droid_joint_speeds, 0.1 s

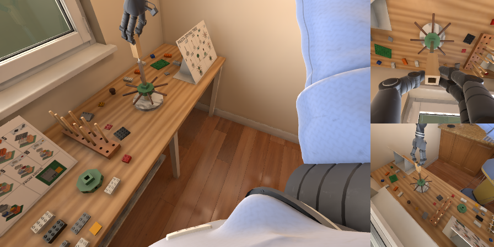R joints 117 34 -106 88 -69 18 16, 920 -135 388, 26 26 -93, -69 73 1, 26, tips 0 -25 176, 15 24 178, -15 23 178. Torso joints 587. Base. Camera 128 -36 689, 59 -26 -76, -40 -91 0

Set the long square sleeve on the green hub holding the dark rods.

[-0.03, 0.01, -0.01, 0.00, 0.02, -0.02, -0.01, 0.93, 0.000, 0.000, 0.000, 0.000, 0.000, 0.000, 0.000, 0.000, 0.000, 0.000, 0.000, 0.000, 0.00]
